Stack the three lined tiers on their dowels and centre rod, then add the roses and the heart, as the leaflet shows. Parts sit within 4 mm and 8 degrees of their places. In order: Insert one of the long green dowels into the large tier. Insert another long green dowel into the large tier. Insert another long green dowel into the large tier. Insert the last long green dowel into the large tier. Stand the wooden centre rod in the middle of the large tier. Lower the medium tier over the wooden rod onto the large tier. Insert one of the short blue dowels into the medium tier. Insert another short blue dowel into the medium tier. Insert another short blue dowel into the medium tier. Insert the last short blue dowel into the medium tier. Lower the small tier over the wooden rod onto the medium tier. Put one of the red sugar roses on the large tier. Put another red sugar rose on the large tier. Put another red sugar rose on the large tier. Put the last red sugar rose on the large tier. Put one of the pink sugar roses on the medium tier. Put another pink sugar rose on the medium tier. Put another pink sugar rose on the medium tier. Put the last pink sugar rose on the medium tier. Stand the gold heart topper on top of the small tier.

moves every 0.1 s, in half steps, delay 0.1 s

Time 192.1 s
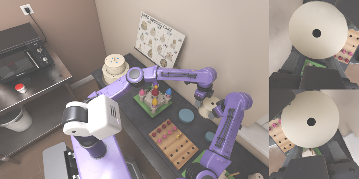C552 R609681346507597524594485531063e561658268 L595681367523597498431515429063e501643381

B490500510
B491500509
R482494517 B492500509
B493500508
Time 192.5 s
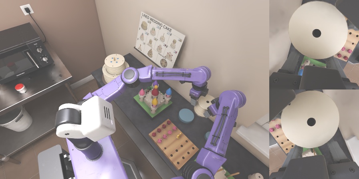C552 R603681348506597524593485534063e557658269 L589681370523597499433515427063e495643380

B493500507
B494500505
B496500504
B497500503
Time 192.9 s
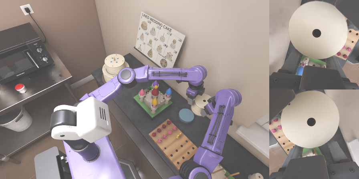C552 R600681350506597524592485536063e555658270 L585681371523597499435515426063e491643380

B498500503
hold
B499500501
hold
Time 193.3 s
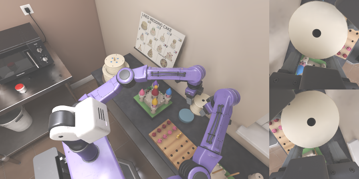C552 R599681351506597524592485537063e555658271 L584681372523597500435515425063e489643380

B498500502
B497500503
B495500505
B494500506
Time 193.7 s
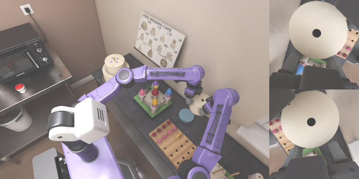C552 R598681351505597524592486537063e554658271 L583681372523597500436515425063e488643380

B493500507
B493500508
B492500508
B491500509
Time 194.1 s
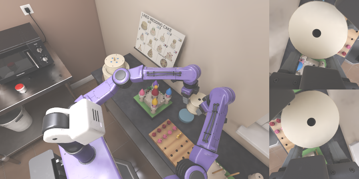C552 R594681353505597524591485539063e552658271 L579681373523597500437515424063e484643379

B490500510
B490500511
B489500511
B489500511
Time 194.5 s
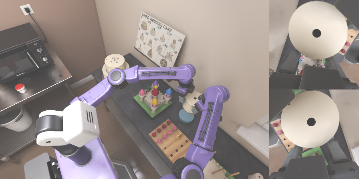C552 R588681355504597525590485541063e549658272 L573681375523597501440515422063e478643378

B489500512
B489500512
B488500512
B488500512
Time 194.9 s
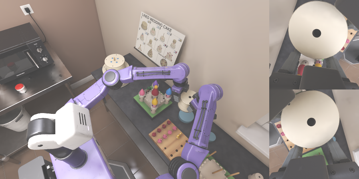C552 R582681357504597525588485544063e545658274 L566681377523597502442515420063e471643377

B489500512
B489500511
B489500511
B490500511
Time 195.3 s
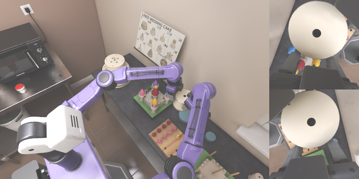C552 R576681359503597525587485547063e541658274 L559681378523597502445515418063e464643375

B491500510
B491500509
B491500508
B493500508
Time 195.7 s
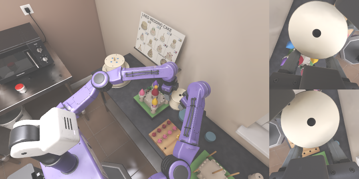C552 R570681361502597525586485549063e538658275 L552681379523597503447515417063e458643374

B494500506
B495500505
B495500504
B496500504
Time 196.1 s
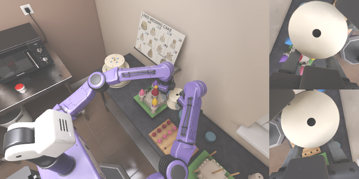C552 R566681362502597525585485551063e536658276 L549681380523597503448515416063e454643373

hold
hold
B500500500
B499500501
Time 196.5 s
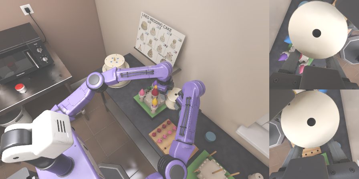C552 R565681362502597525584485551063e535658276 L547681380523597504449515415063e452643372

B498500502
B496500504
B495500505
B494500506
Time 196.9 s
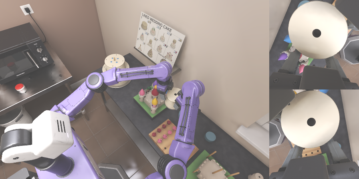C552 R564681363501597525584486552063e534658276 L546681380523597504450515415063e451643372

B494500507
B493500508
B492500509
B490500509
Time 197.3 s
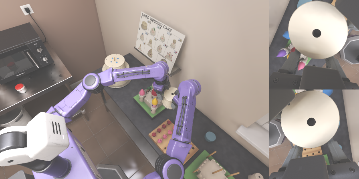C552 R560681364501597525583486554063e532658276 L542681381523597504451515414063e447643371

B490500510
B490500511
B489500512
B489500512
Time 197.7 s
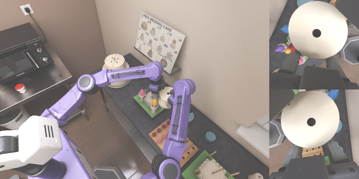C552 R554681365500597525582485556063e529658277 L535681382523597505454515413063e441643369

B488500512
B489500512
B488500512
B489500512
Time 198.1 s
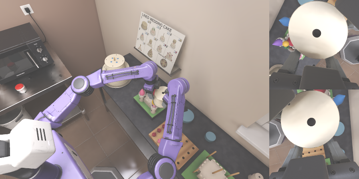C552 R547681366499597525580485559063e525658277 L528681382523597506457515411063e434643366

B489500511
B489500511
B489500510
B490500510
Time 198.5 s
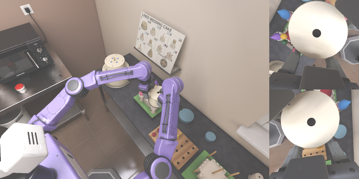C552 R541681367499597525578486561063e521658278 L521681383522597506459515410063e428643364

B491500510
B491500509
B492500508
B493500507
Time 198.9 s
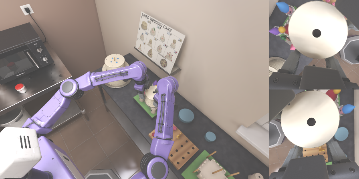C552 R535681368498597525576485563063e518658278 L515681383522597507462515409063e422643361

B495500506
B495500505
B496500503
B497500503
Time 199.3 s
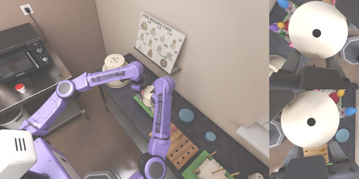C552 R532681368497597525575485565063e516658278 L511681383522597507463515408063e419643360

hold
hold
B499500500
B498500502
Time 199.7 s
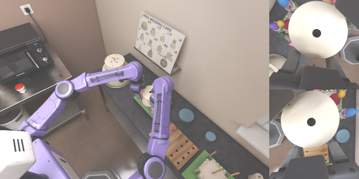C552 R531681368497597525575485565063e515658278 L510681383522597507464515408063e417643359

B496500504
B495500506
B493500507
B492500508
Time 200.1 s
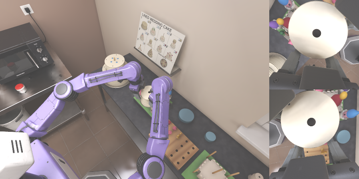C552 R528681368497597525574485566063e514658278 L508681383522597508465515408063e416643358

B491500509
B491500510
B490500511
B489500511
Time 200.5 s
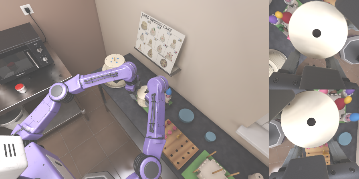C552 R523681369496597525572485568063e511658278 L502681382522597508467515407063e411643356

B489500511
B489500512
B489500512
B488500512
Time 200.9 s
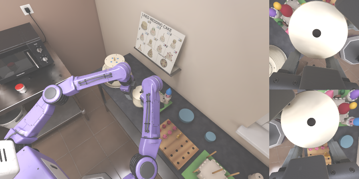C552 R516681369496597525570485570063e508658278 L495681382521597509470515406063e405643353

B489500511
B490500511
B491500510
B491500509
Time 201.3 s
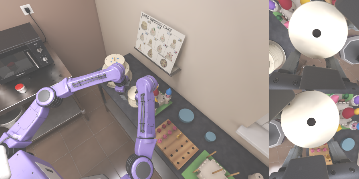C552 R510681369495597524568485572063e504658277 L488681381521597510473515405063e399643349

B492500507
B493500506
B495500505
B496500505
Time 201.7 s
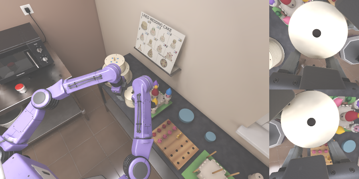C552 R505681368494597524566485573063e501658277 L483681381521597510475515404063e394643346

hold
hold
B505500504
B517500512
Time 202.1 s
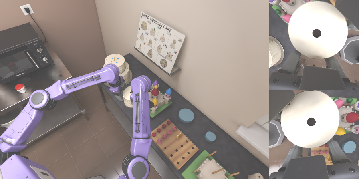C552 R504681369494597524566485574063e500658277 L481681381521597510476515404063e393643345

B533500524
L515500492 B546501532
R478504522 B555502539
R476500517 B559502542
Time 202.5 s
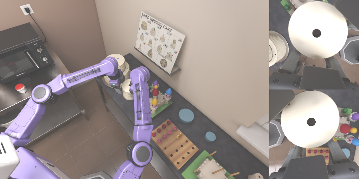C552 R502681387492597524560485578063e504658292 L478680397520597512483516403063e393642354

B557502540
B550501536
L514490477 B540501529
L516490478 B527500519
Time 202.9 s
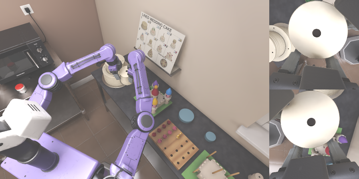C552 R496682418490597522551486585063e508658324 L472681425519597513494515401063e391642372

R475490494
L518490476
B499500500
B501500501
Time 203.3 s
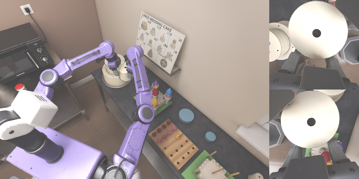C552 R495681424489597522549486586063e509658333 L470681431518597514496515401063e390643378

B503500502
B504500503
B504500503
B504500504
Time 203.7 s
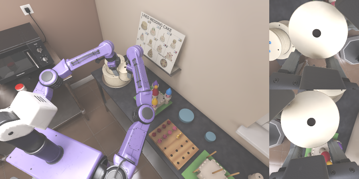C552 R494681425489597522549486586063e510658334 L470681432518597514496515401063e390642378

R474490496 B505500504
B506500504
B506500504
B507500505
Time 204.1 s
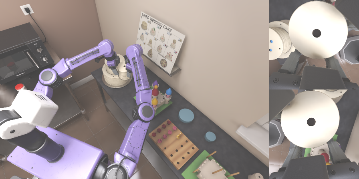C552 R493681427489597523548485586063e510658337 L469681433518597515497515401063e390642380

B507500506
L518494485 B508500506
B508500506
B509500506
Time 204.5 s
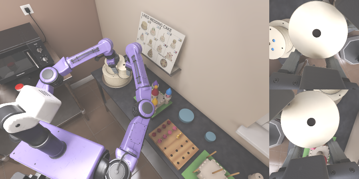C552 R492681431489597522547486587063e510658341 L468681437518597515499515401063e389642382

B509500507
B510500507
B510500508
B511500508
